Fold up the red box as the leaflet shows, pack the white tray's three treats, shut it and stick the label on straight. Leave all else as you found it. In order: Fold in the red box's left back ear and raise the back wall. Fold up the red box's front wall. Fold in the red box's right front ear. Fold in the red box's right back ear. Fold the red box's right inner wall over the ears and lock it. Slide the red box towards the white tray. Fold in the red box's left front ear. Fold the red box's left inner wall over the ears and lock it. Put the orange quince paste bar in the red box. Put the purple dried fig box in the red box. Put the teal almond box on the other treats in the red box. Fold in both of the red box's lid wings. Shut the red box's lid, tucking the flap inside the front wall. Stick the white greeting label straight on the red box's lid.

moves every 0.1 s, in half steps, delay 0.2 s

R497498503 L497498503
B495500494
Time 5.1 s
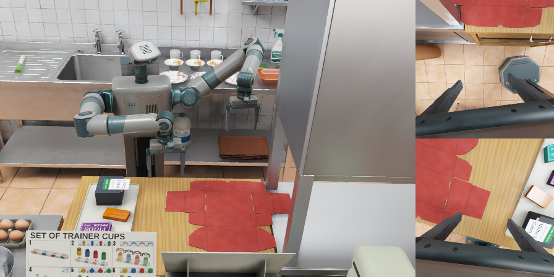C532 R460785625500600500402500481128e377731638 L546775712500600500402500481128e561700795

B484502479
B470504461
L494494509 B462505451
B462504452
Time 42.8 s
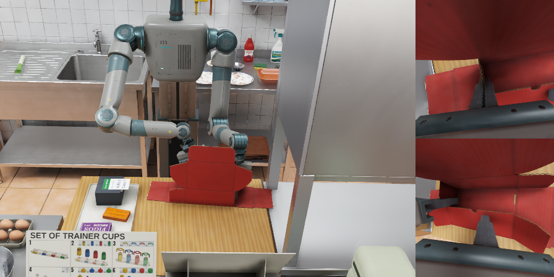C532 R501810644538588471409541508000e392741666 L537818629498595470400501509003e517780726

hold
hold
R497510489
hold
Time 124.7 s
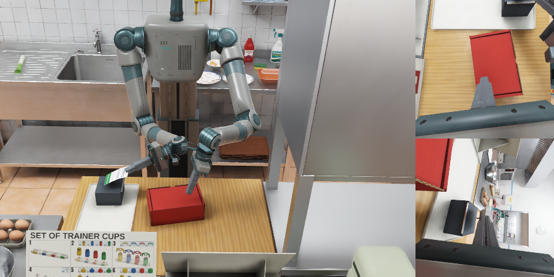C532 R416782626415524453474403499000e422778724 L485787599470595491478503598000e549744676

hold
R511498494500486500500
R525498485500470500500
R535498481500458500500
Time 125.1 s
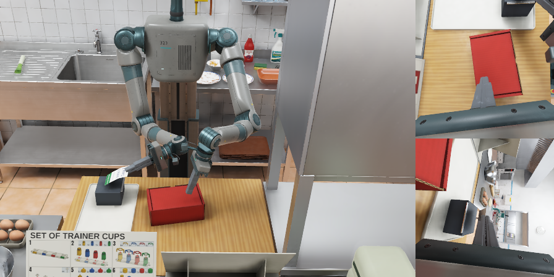C532 R416782626415523453474403499000e422778725 L485787599470595491478503598000e549744676

R538498481500454500500
R541498481500454500500
R541498481500454500500
R542498482500454500500
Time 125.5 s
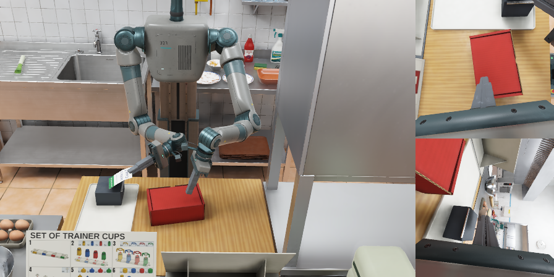C532 R421782623425524438475403494000e416780729 L485787599470595491478503598000e549744676

R542498482499452499500e428506511
R544498484499452499500e424504507
R544498484499452499500e424500501
R545498485500454500500e425496497
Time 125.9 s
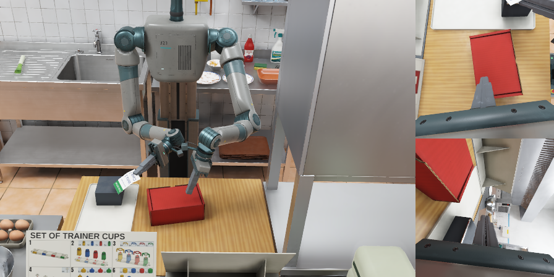C532 R428782620444524421477403487000e406782733 L485787599470595491478503598000e549744675

R544498487499454501500
R545498488499454501500
R545498488500452500500
R547498489500452500500
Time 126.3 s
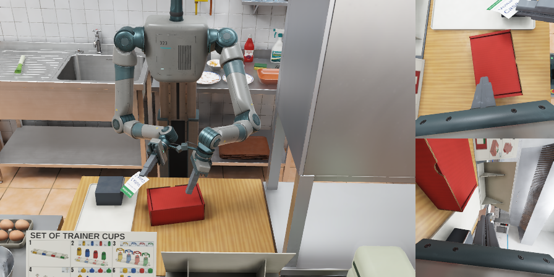C532 R435782617467524408481403482000e394782733 L485787599470595491478503598000e549744675

R547496489500452500500
R545498491500454500500
R545496491499454499500
R547498492500452500500
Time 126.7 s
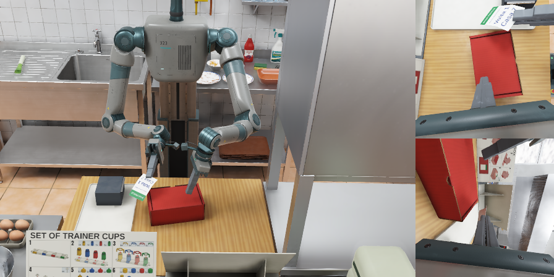C532 R443782615493523403488403478000e381779731 L485787599470595491478503598000e549744675

R548498494500452500500
R545498494500452500500
R544498495501452499500
R544498495500452500500
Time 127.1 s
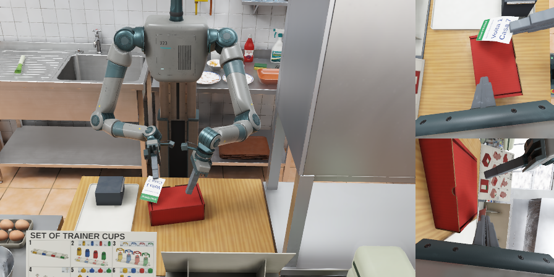C532 R451782613519523405494403475000e369774725 L485787599470595491478503598000e549744675

R545496496500452500500
R545496496500454500500
R541498498500456500500
R528498500500468500500
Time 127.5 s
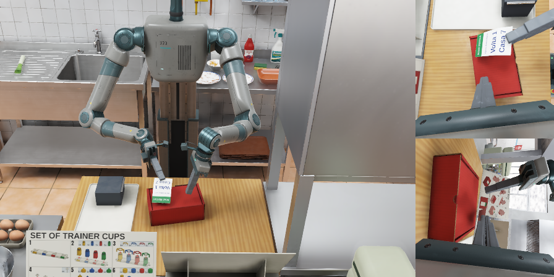C532 R459782612544523413501403475000e358767716 L485787599470595491478503598000e549744675

hold
hold
hold
hold
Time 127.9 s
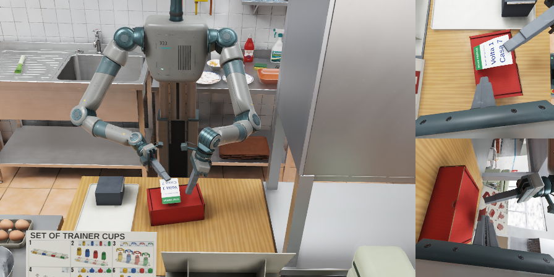C532 R464782611560523423505403475000e352760708 L485787599470595491478503598000e549744676

hold
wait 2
R501498501
hold
hold
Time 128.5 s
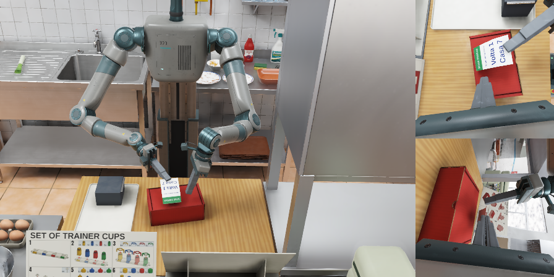C532 R464782611560523424506403475000e351760708 L485787599470595491478503598000e549744676

R502512507
R502526513 L497498503
R500532514 L483500506
R500528511 L465500510
R499528510 L434502517
R497532511 L410506521
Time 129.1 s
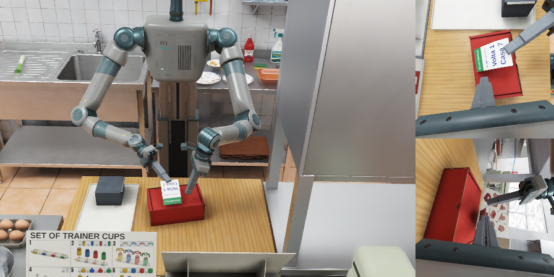C532 R464785612560523424506403475000e352761710 L485787599470595491478503598000e549744675

R496542516 L399516524
R495542517 L406526523
R497532514 L437522517
R500516508500500500500 L468512510
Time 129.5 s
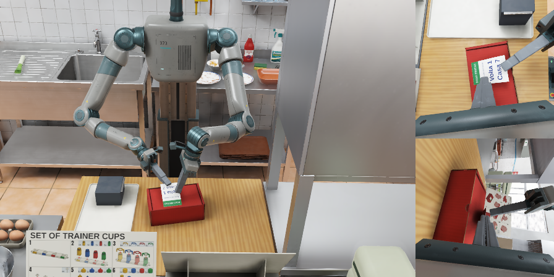C532 R464790614561523424506403475000e354764714 L472789602470595491478503598000e541746675

hold
hold
hold
hold
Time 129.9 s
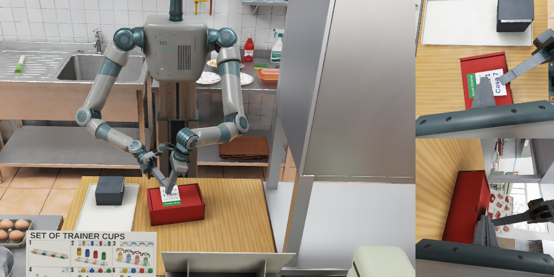C532 R463795615560523424505403475000e356766718 L463792604470595491478503598000e535747675

hold
hold
R504496501 L504498501
L506498503
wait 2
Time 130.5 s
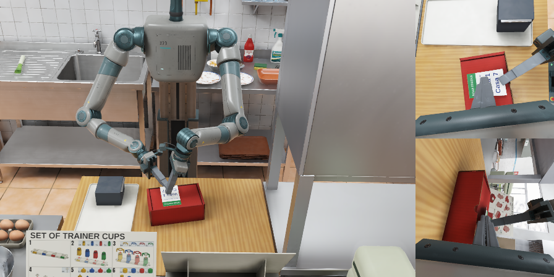C532 R463795615560523424506403475000e356766718 L463792604470595491478503598000e535748675

hold
hold
R503496503500500500512 L501526501
R501494504 L501550501
R496490516500504500500 L500552503
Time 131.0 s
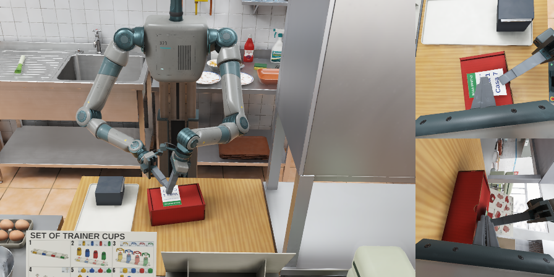C532 R464794615560523424505403475000e356766717 L464792604470595491478503598000e536748675

R491490533500508500500e492504523
R481490565500514500500e491516561
R476496582500518500500
R477508570507520501500
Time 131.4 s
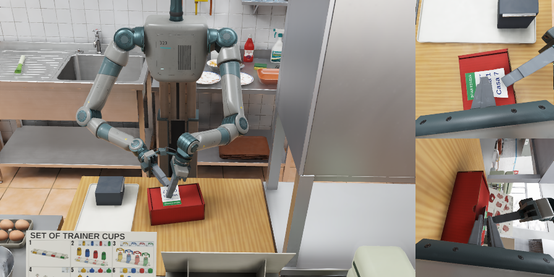C532 R463793617559523423505403475012e355767719 L464797604470595490478503598000e535749676

R484520543513520504500
R490530516517520505500
R496536504518518507500
R501536490513512504500
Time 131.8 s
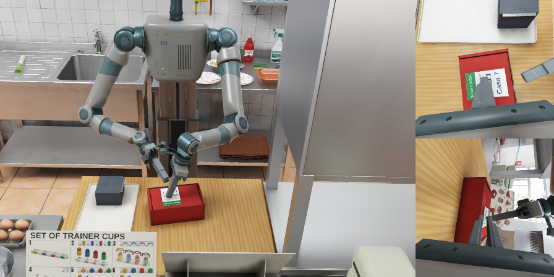C532 R460794629550526418503404471012e355770730 L464797604470595490478504598000e535749676

R504532476
R505524472
R504512476
hold
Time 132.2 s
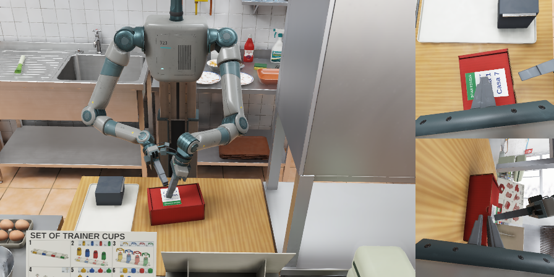C532 R459800628543534416503407463012e359772729 L464797604470595490478503598000e535749676

L500514503500500500540
L500514506500500500540
L501514504500500500540
L499516507503500500514
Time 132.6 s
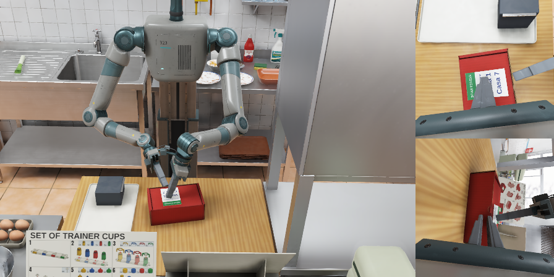C532 R460802625543534416503407463012e360772728 L464797603470595490478504598004e535749676

hold
hold
L499514507500500500540
L499514507500500500540
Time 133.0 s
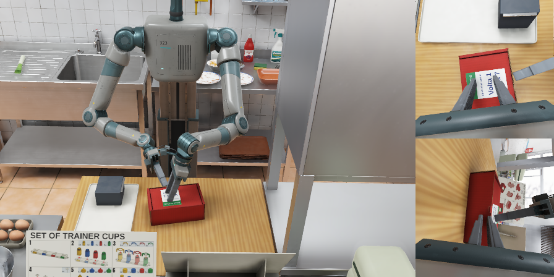C532 R460802625543534416503407463012e360772728 L464797603470595490478504598047e535749676

L499514510501500499523
hold
L497514509500500500500
hold
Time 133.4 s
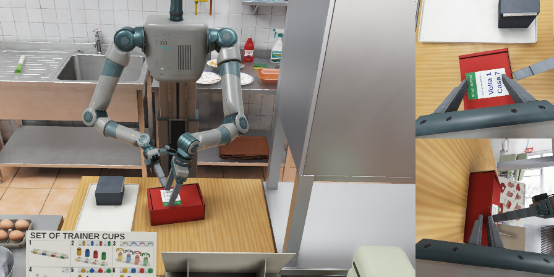C532 R460802625543534416503407463012e360772728 L464797603470595490478504598097e535749676

hold
hold
R490488524 L502480510
R480476547 L507446515
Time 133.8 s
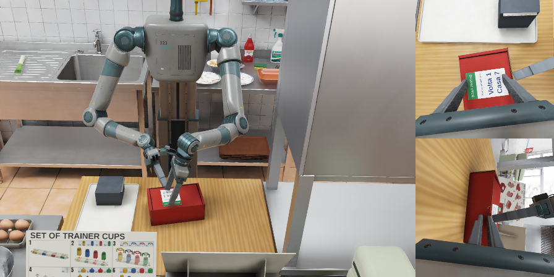C532 R460802625543534416503407463012e360772728 L464797603470595490478504598097e535749676

R464460557 L527422526
R453448552500500500540 L547416540
R443442536500500500540 L567428554
R440442525500500500540 L576438557
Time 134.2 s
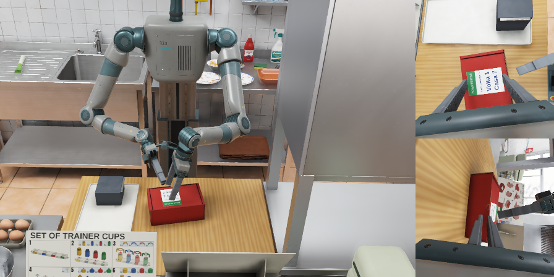C532 R456798631543535417503407463012e356771732 L466789606470595490478504598098e537748676

R438442518500500500532 L580444558
R441444515 L576450557e584484517
R456460511 L556464543e567480509
hold
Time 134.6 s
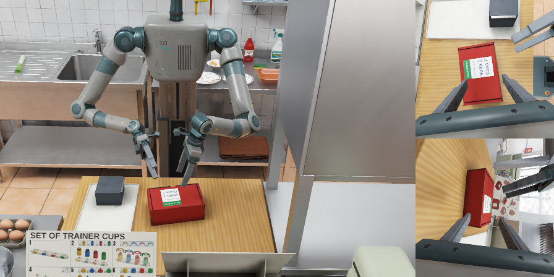C532 R446788635543535417503407463080e345765734 L479779615470595489478504597098e549748679

R494492503
hold
hold
hold
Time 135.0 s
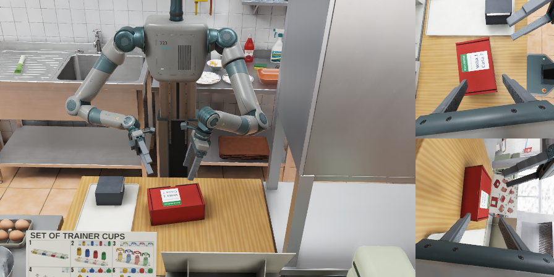C532 R441784636543535417503407463080e339760734 L484776618470595490478504597098e558746681

hold
R501500504
R500500506
hold
hold
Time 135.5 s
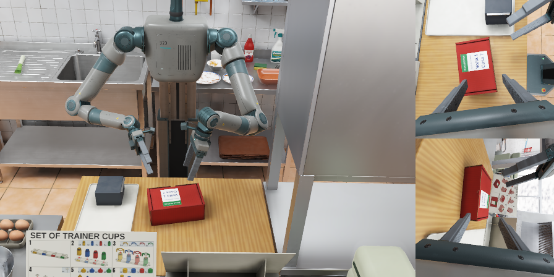C532 R441784636543535417503407463080e339760734 L484776618470595490478503598098e558746681

hold
hold
hold
hold
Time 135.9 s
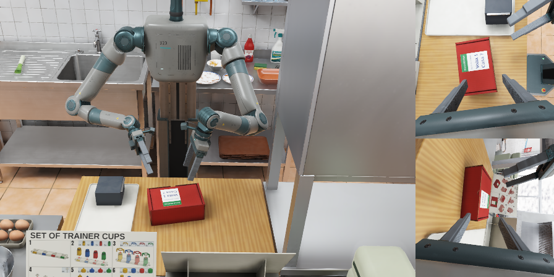C532 R441784636543535417503407463080e339760735 L484776618470595490478503598098e558746681

hold
hold
hold
hold
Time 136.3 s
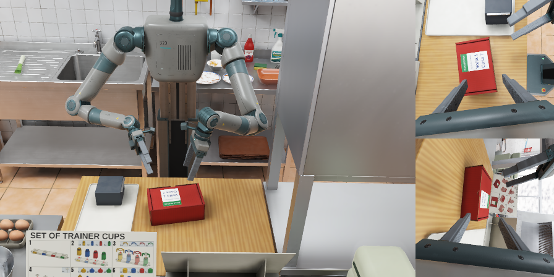C532 R441784636543535417503407463080e339760735 L484776618470595490478503598098e558746681

done
